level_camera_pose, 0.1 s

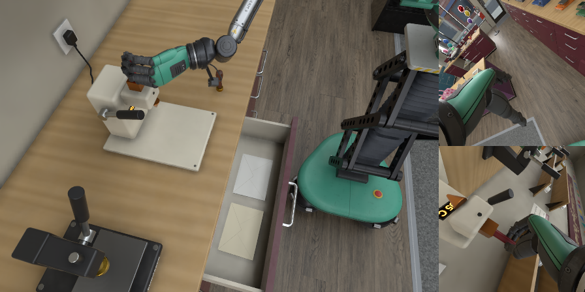R -214 470 496, -93 2 38, -38 1 -93, 10, tips 18 35 124, 23 60 125, 5 60 125, -12 56 122, -28 58 109. L 541 291 93, 0 100 0, 25 0 97, 96, tips 15 12 123, 21 -106 124, 4 -106 125, -13 -107 122, -28 -104 102. Camera 937, -1 87 50, 100 2 0
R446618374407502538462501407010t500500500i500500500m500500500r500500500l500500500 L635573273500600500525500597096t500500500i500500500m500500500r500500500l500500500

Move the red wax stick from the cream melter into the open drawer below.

R447612374407501538462501407000t499524490i498484494m500492497 L636573273500600500525500597096
